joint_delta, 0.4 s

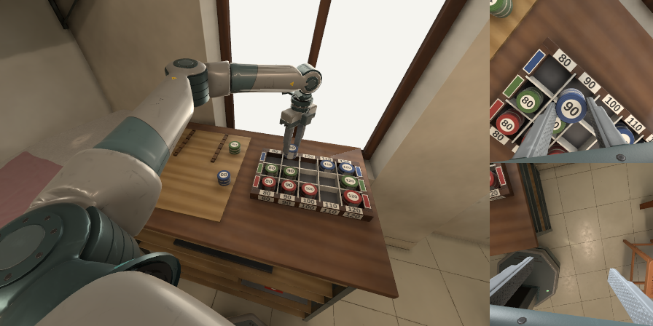R joints -25 130 34 120 -57 75 -134, 474 -340 283, 0 0 -100, 0 -100 0, 128. L joints 95 34 -97 80 -86 86 -62, 703 229 111, 0 0 -100, 95 -31 0, 51. Torso joints 650. Base. Head 35 43. Camera 124 45 579, 59 42 -69, 57 -82 0

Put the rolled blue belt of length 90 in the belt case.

R500499500500500500499500 L459484491482473463495490 B500500500
